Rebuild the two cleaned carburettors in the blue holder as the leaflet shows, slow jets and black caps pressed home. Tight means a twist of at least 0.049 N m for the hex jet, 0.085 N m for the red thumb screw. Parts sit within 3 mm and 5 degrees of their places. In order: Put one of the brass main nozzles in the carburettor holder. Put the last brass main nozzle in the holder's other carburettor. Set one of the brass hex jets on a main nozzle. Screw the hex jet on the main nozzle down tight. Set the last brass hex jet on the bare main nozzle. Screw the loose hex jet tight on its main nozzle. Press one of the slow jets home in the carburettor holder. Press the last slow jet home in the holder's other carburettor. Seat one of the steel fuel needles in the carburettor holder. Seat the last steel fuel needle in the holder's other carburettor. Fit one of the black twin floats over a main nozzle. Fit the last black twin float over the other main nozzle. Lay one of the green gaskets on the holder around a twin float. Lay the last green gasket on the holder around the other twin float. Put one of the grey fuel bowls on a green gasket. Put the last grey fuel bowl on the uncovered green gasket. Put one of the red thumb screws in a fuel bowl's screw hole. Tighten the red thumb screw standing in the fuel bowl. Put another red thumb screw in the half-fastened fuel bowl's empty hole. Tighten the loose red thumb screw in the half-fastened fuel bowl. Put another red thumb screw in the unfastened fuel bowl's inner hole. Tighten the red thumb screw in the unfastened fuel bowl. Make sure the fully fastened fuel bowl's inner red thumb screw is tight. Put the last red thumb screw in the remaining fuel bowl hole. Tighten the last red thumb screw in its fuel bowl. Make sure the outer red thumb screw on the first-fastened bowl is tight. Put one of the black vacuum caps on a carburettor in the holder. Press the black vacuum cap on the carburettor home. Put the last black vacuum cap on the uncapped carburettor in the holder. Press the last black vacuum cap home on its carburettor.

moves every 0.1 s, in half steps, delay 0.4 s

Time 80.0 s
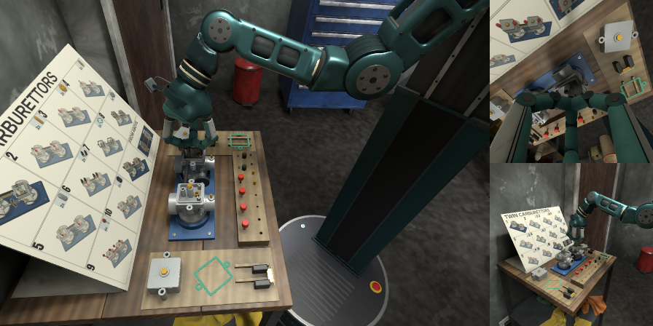C546 R478597359500600500593500537000t500494635i506504635m494504635e560548360

R499498502499374502500
R497498501499372502500
R496500500499372502500
R496500500500372500500
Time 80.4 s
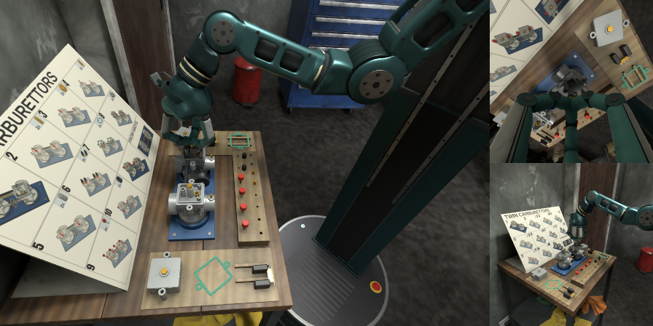C546 R478596359501600500583499556000t500494636i506503635m494503636e556546362

R498500499498374499500t500510492i486492488m514492488
R501506498498404499500t500506495i491495493m509495493
R501520498498452499500t500502499i497498498m504498498
R503524499501518498500t500500499i499499499m501499499
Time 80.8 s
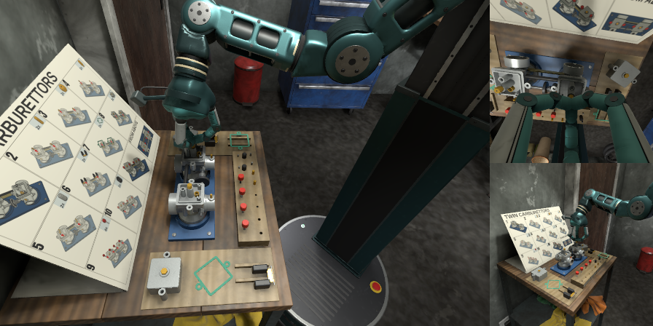C546 R478596360500600500508500600000t500494636i506503636m494503636e543537366

R500516500502578501500
R500516500500616500500t500505497i492496495m508496495
R500514500500628500500t500510493i487492489m513492489
R500514500501632498500t500512492i484491487m516491487
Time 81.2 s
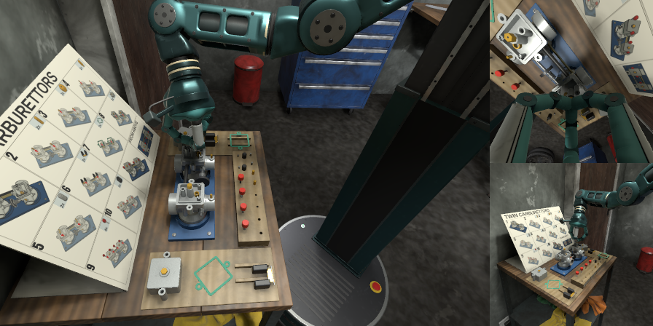C546 R478597359500600499455501589000t500493635i506504635m494504636e535529366

R500514500500632500500
R500514500498630499500
R502514501500626500500t500512492
R501514498499600502500
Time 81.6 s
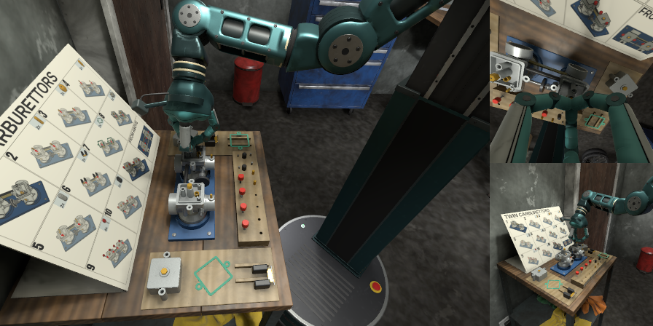C546 R478598359500600500530500595000t500493634i506504634m494504635e550542364

R500514500499554502500
hold
hold
hold
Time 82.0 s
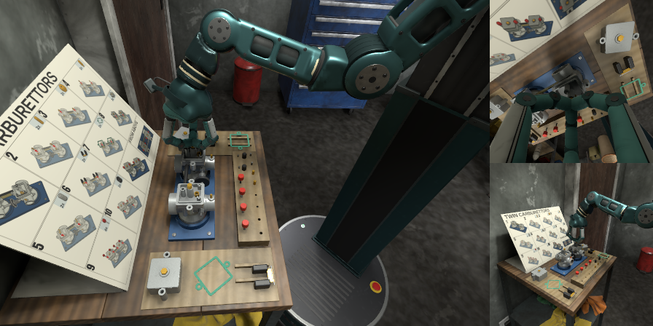C546 R478598359501600500588499547000t500493634i506504634m494504635e558547361

R500500500
R500488500500494500500
R500488500500452500500i484491487
R500492500500406500500m516491486
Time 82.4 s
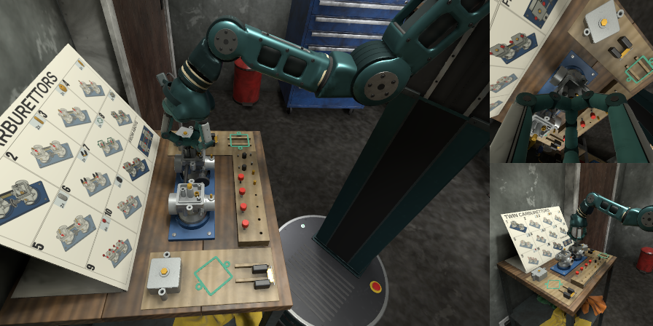C546 R478598359500600500597500525000t500494634i506504634m494504635e560548359

R500496500500378500500t500512491
R497498501499384502500
R497498501499428502500
hold
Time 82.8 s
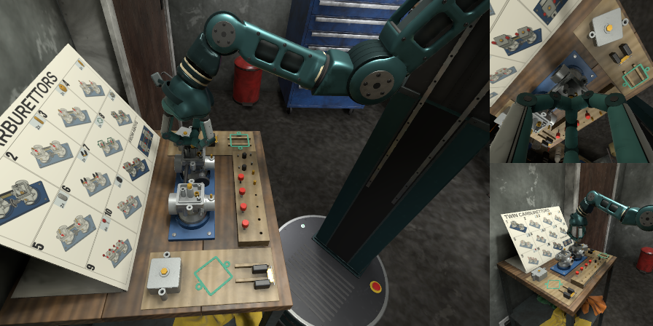C546 R478596359501600500584499554000t500494635i506504635m494503636e558547361

Rt500511492i485491488m515491487
R500500500500500500500t500507495i490494492m510494492
Rt500502498i496497497m505497497
R500500500t500500499i499499499m501499499
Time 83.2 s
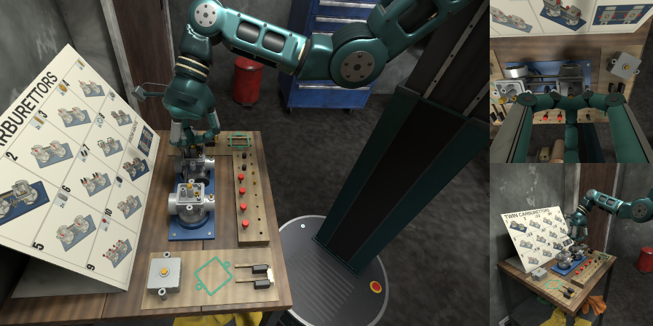C546 R478596359500600500544500590000t500494636i506503635m494503636e551543364

R500500500500488500500 B500500500
R500500500500464500500
R500500500500442500500m502499498
R500498500500434500500
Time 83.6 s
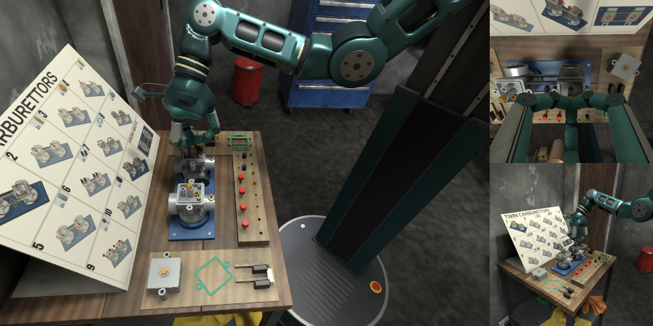C546 R478596359500600500544500590000t500492636i507504636m494504636e551543364

R500498500500422500500
R497500501501400498500
R498506499501404498500
R499516497498444499500
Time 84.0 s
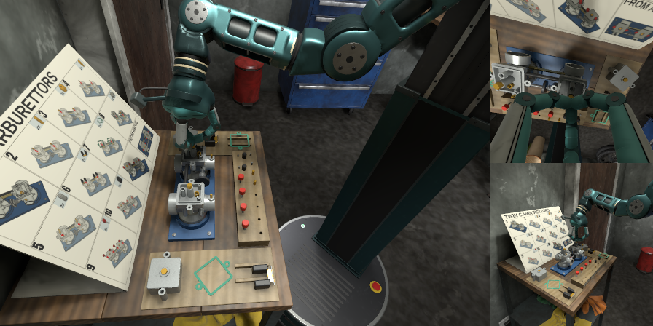C546 R478596359500600500517500599000t500492636i507504636m493504636e547540365

R501524498500504500500
R500516500500566500500
R500514500502610501500t500506497i493496495m508496495
R500514500500628500500t500510494i487493490m513492490
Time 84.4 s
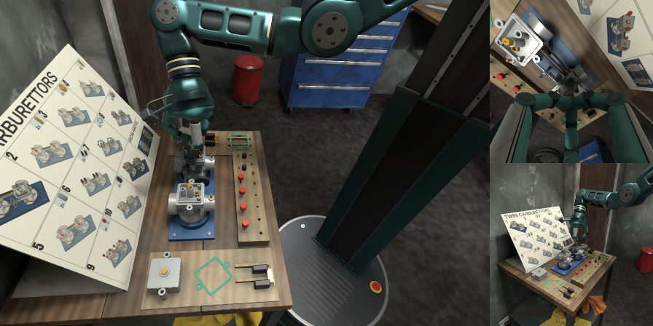C546 R478597359500600500456500590000t500492636i507504636m493504636e535529366

R500514500498632499500t500513492i484491487m516491487
R501512503498632499500
R502512501500630500500m516491487
R502512501500626500500m517490487
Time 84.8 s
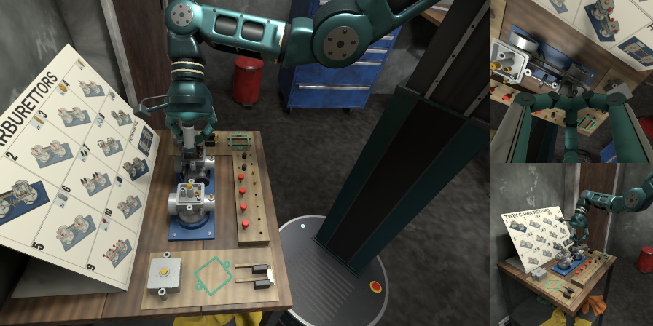C546 R478598359500600501515499599000t500493635i506503634m493504635e545539365

R500508500499606502500t500512492
R500496500499564502500i484491487
R500488500499506502500
R500488500500440500500t500512491
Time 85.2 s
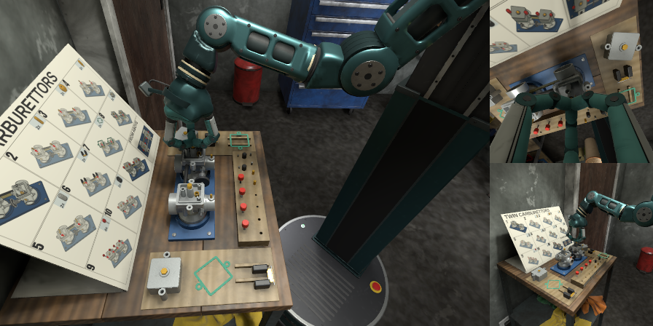C546 R478598359501600500586499551000t500493635i506503635m494504635e558547361

R499492502500396500500m516491485
R497496501500376500500
R498498499499372502500
R496500499497372501500
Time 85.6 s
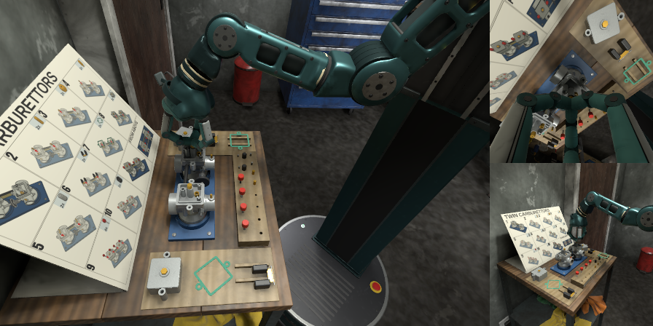C546 R478596359501600500591499542000t500494636i506503636m494503636e559548360

R497500501498374499500
R497498501500372500500m515491486
R500504500500390500500t500507494i490494491m510494491
R501516498498436499500t500503497i495497496m505497496
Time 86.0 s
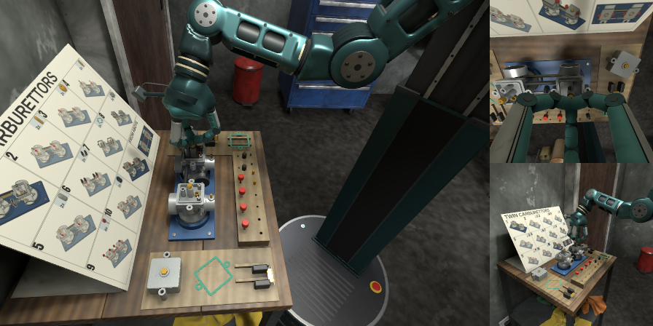C546 R478596359500600501525499597000t500494636i506503636m494503636e548541365

R501524498500498500500t500500499i499499499m501499499
R500516500500562500500
R500514500500606500500t500504498i494497496m506497496
R500514500501626498500t500509494i488493491m512493490
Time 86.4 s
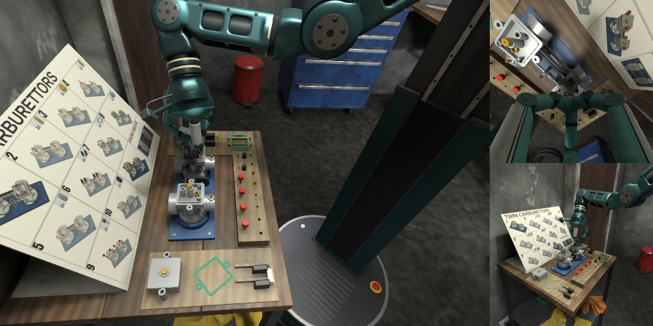C546 R478597360500600500455500590000t500493636i506503636m494504636e535529366

R501514498501632498500t500512492i485491487m516491487
R501512498500632500500
R500512500499630502500
R500512500499626502500t500512492i484491487
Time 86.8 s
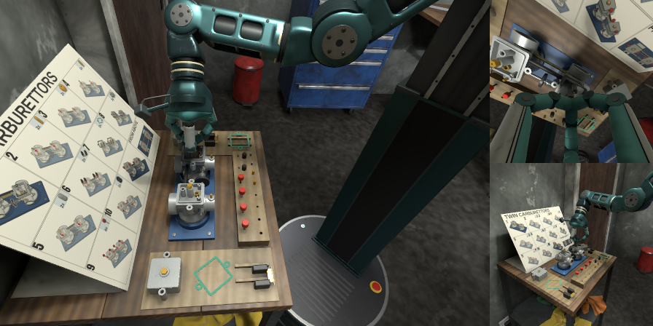C546 R478598360500600500512500599000t500493635i506504635m494504635e545538366

R500508500499612502500
R498496499500568500500
R498486499500512500500
R498488499500446500500m516491486
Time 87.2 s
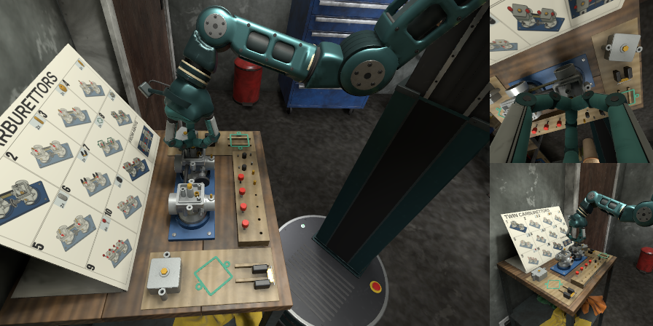C546 R478598359500600500585500553000t500493635i506504635m494504635e558547361

R501494503500400500500t500512491
R502496501499378502500
R498496499499372502500
R496500500499372502500
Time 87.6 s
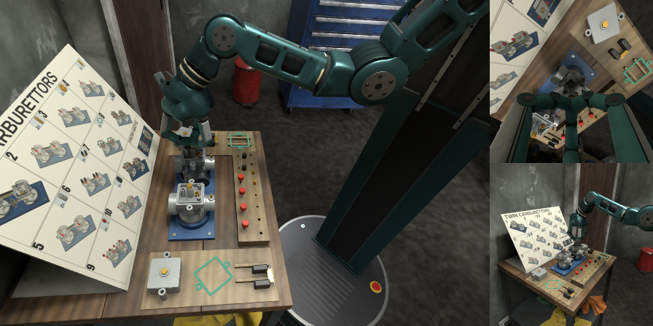C546 R478596359501600500591499540000t500494636i506503635m494503636e559548360

R496500500498372499500
R497500501498372499500t500510493i486492489m514492489
R498502499500388500500t500506496i492495494m508495494
R501514498500432500500t500501499i497498498m503498498
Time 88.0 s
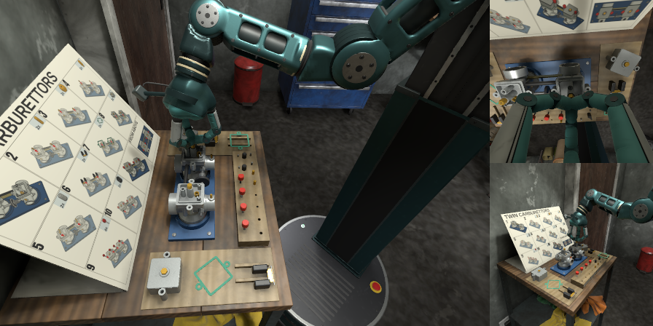C546 R478596359500600501528499596000t500494636i506503635m494503636e548541365

R503524499501490498500t500500499i499499499m501499499
R502518501500556500500
R502514501500602500500t500504498i495497496m506497496
R502514501500626500500t500509494i489493491m512493491
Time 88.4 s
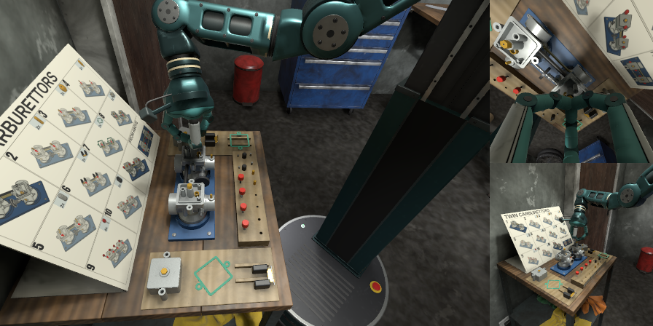C546 R478597360500600500456500590000t500493636i506504636m494504636e535530366

R501514498501630498500t500512492i484491487m516491487
R501512498500632500500t500512492m516491487
R500512500500630500500
R502512501499628502500t500512492
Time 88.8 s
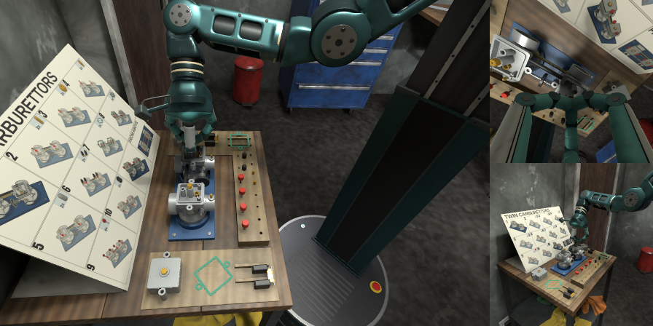C546 R478598360500600500510500599000t500493635i506504634m494504635e544538366

R501512498499614502500i484491487
R499512497499572502500
R498512499499530502500
hold
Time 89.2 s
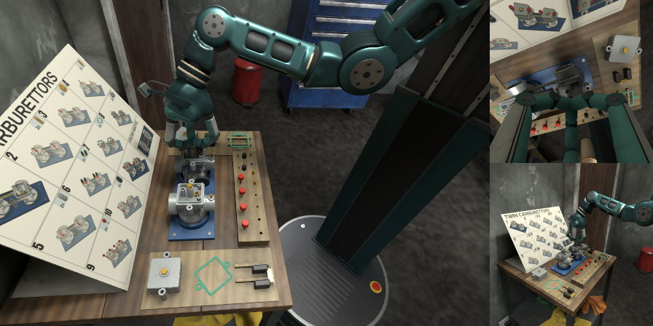C546 R478598360501600501584499554000t500493635i506504635m494504635e557547361

hold
R498498499
R500488500499494497500
R498486499499452497500m516491486
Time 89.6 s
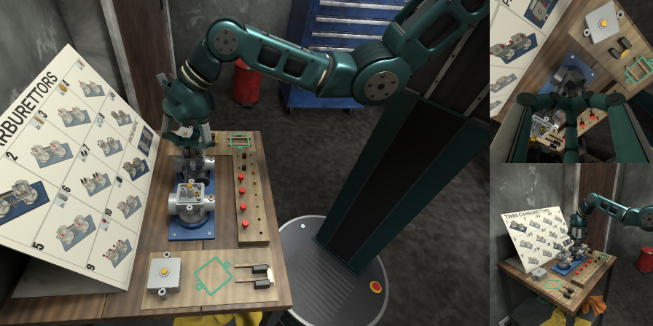C546 R478598360499600500597501526000t500494635i506504635m494504635e560548359

R500490500500406500500t500512491
R502496501499380502500
R499498502499372502500
R497500501499372502500
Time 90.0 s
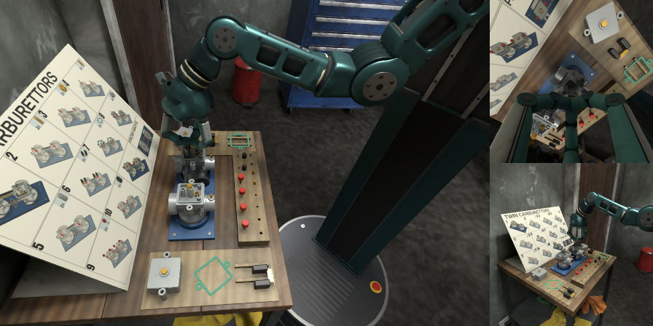C546 R478596359501600500593499537000t500494636i506503635m494503636e559548360

R496500500500372500500
R496500500500374500500t500511492i486492488m515492488
R498500499498382499500t500506496i491495493m509495493
R501512498498422499500t500502498i496498497m504498497
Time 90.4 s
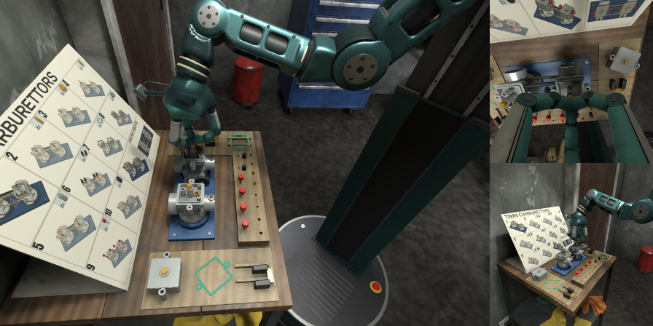C546 R478596360500600501532499595000t500494636i506503635m494503636e549541365

R501522498501476498500t500500499i499499499m501499499
R503520499501544498500
R500514500500596500500t500503498i496498497m504497497
R500514500500624500500t500508495i490494492m511494492
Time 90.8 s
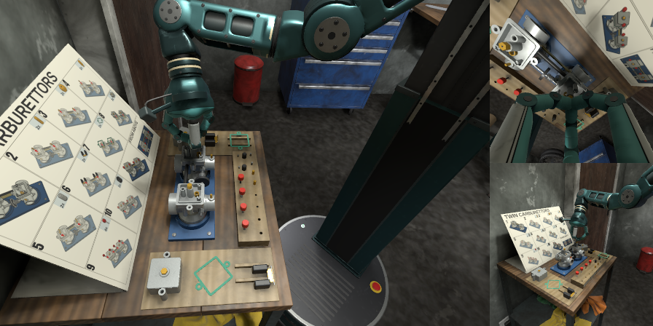C546 R478596360500600500460500592000t500493636i506504636m494504636e538532366

R500514500500630500500t500512492i484491487m516491487
R500512500500630500500
R500512500500630500500t500512492
R500512500500628500500m516491487
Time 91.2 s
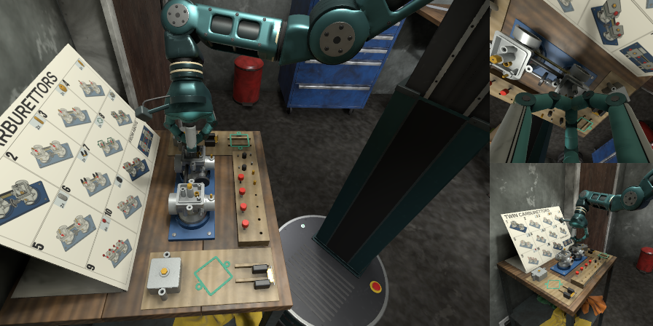C546 R478598360500600500495500600000t500493635i506504635m493504635e539534366

R500510500499622502500t500512492i484491487
R500500500499582502500
R498488499499532502500
R498486499500464500500
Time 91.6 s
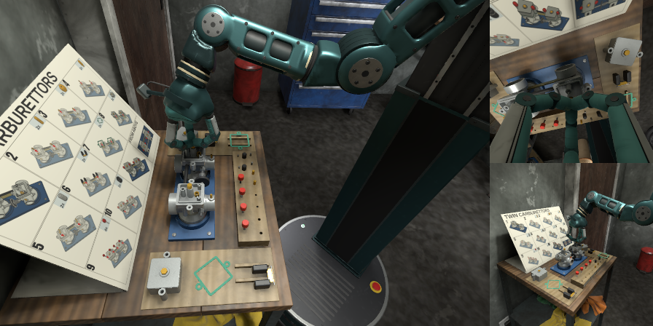C546 R478598360501600500581499558000t500493635i506504635m494504635e557546362

R500490500500410500500t500512491m516491486
R502496501500380500500
R499498502499372502500
R497500501499372502500
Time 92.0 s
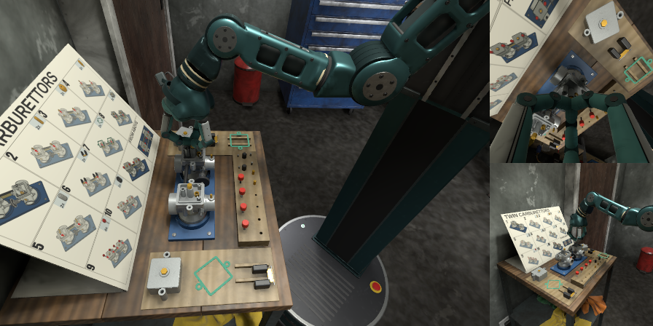C546 R478596359501600500594499535000t500494636i506503635m494504636e559548360

R496500500500372500500
R496500499500372500500t500511492i485491488m515491487
R499500497498378499500t500507495i490494492m510494492
R501510498498418499500t500503498i496497497m505497497
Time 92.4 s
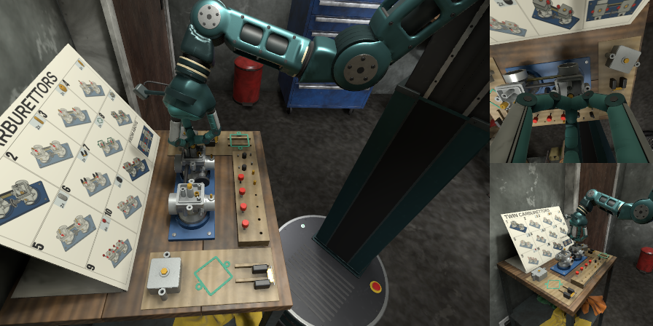C546 R478596360500600501544499590000t500494636i506503636m494503636e552544364

R501522498498470499500t500500499i499499499m501499499
R502522501500538500500
R500514500502592501500t500503498i496498497m504498497
R500514500501622498500t500508496i490494493m510494493
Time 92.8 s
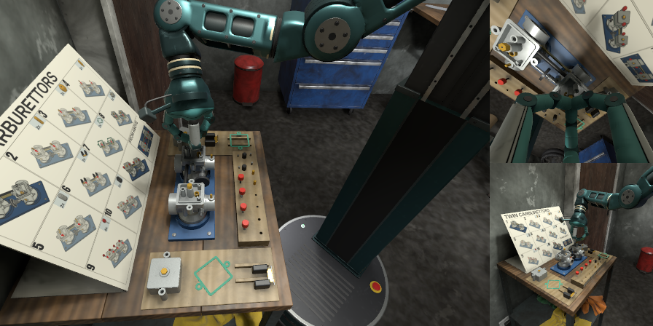C546 R478597359500600500457500590000t500493636i506504636m494504636e535530366

R500514500499630497500t500512492i485491487m515491487
R500512500500632500500t500512492i484491487m516491487
R500512500500632500500
R502512501499628502500t500512492
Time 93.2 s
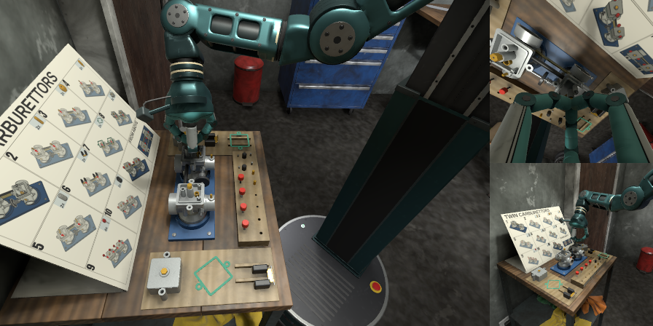C546 R478598359500600501503499600000t500493635i506504635m494504635e543537366

R500512500499622502500
R500502500499586502500
R500488500
R500486500500472500500m516491486
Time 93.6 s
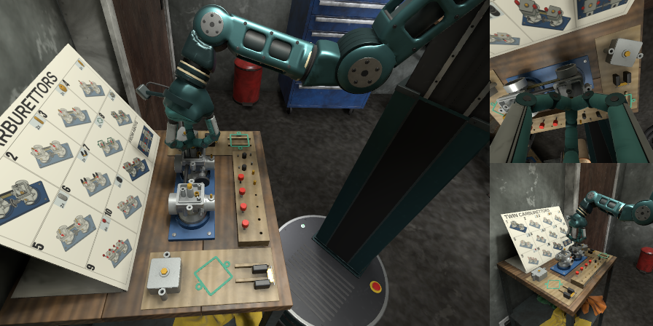C546 R478598359501600500580499560000t500493635i506504635m494504635e557546362

R500490500500414500500t500512491i484491486
R500496500500382500500
R497498501499374502500
R497498501499372502500
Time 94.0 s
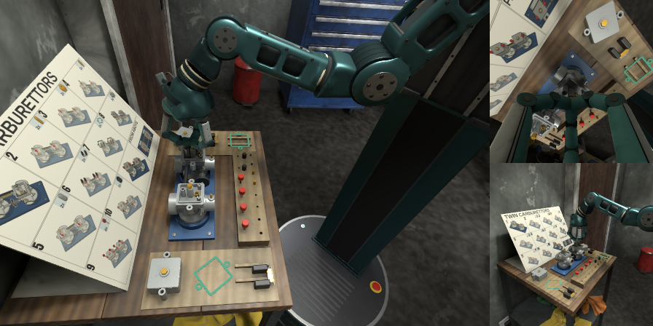C546 R478596359501600500594499534000t500494635i506503635m494504636e560548360

R497500501498372499500
R497500501500372500500
R498500499500376500500t500510493i487492489m513492489
R499508497498412499500t500505496i492496494m508495494
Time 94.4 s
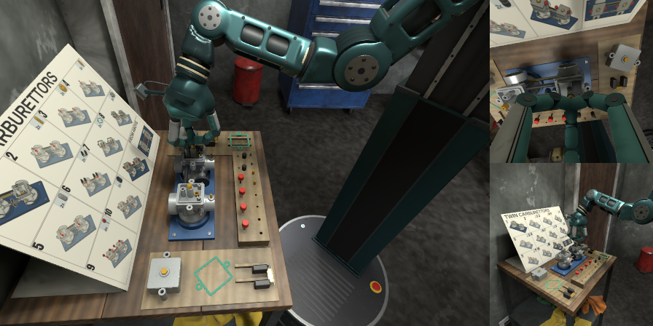C546 R478596360500600501536499593000t500494636i506503635m494504636e550542365

R501520498498464499500t500501499i498499498m503499498
R503522499500532500500t500500499i499499499m502499499
R502514501502588501500t500502499i497498498m503498498
R502514501501620498500t500507496i491495494m509495493
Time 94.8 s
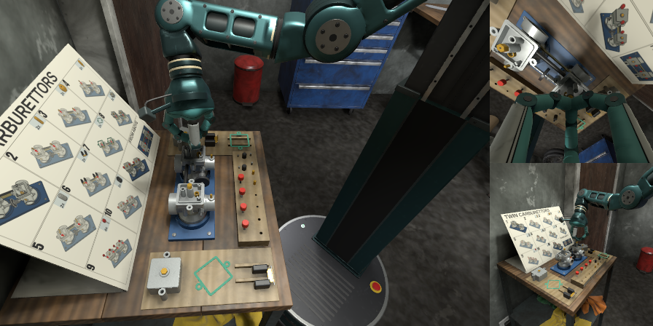C546 R478596360500600500458500591000t500493636i506504635m494504636e535530366

R500514500499630497500t500511492i485491488m515491487
R500512500498630499500t500512492i484491487m516491487
R501512498500630500500t500512492
R501512498500628500500t500512492
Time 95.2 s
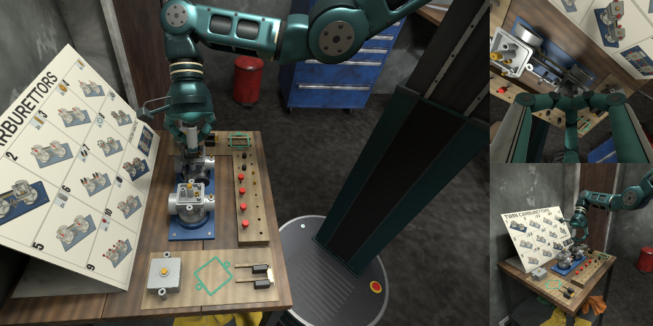C546 R478598360500600501502499600000t500493635i506504635m494504635e543537366

R501512498500626500500
R501512498499592502500i484491487
R498512499501544503500
hold
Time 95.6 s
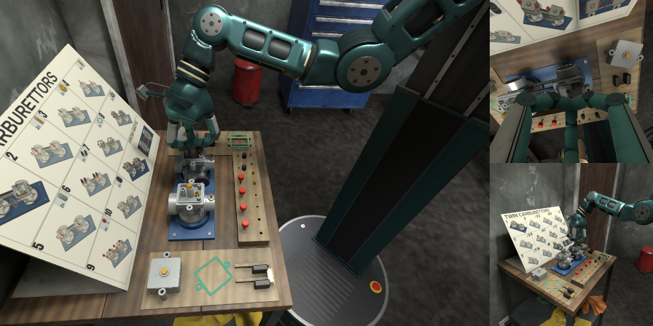C546 R478598360501600500579499562000t500494635i506504635m494504635e556546362

hold
R498498499
R498488499498494499500
R498486499498452499500
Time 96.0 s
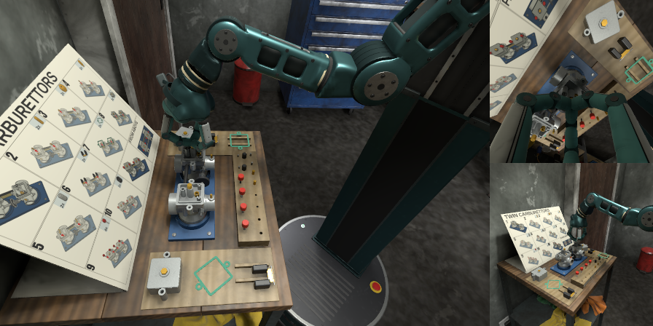C546 R478598360500600500597500526000t500494635i506504635m494504635e560548359

R502492501500406500500t500512491m516491486
R502496501500380500500
R499498502499374502500
R496498500499372502500
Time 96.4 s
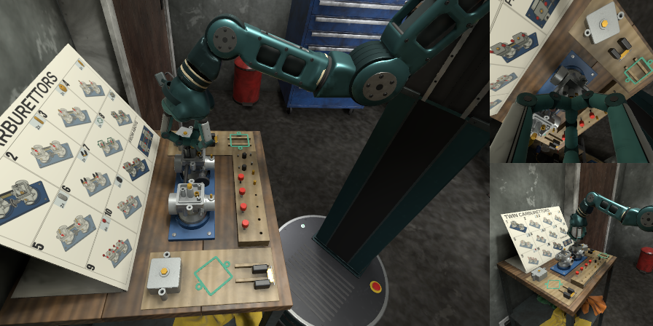C546 R478596359500600500593500537000t500494635i506504635m494503636e559548360

R496500500500372500500
R496500500500372500500t500511492i486492488m515492488
R498502499498380499500t500506496i491495493m509495493
R501516496498422499500t500502498i496498497m504498497
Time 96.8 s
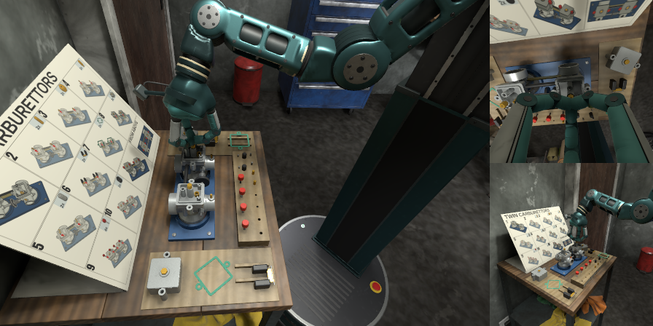C546 R478596360500600500532500595000t500494636i506504635m494503636e549542365

R503528499500476500500t500500499i499499499m501499499
R502526501503544499500
R502522501501596498500t500505497i493496495m507496495
R502520501501624498500t500510494i487492490m513492490
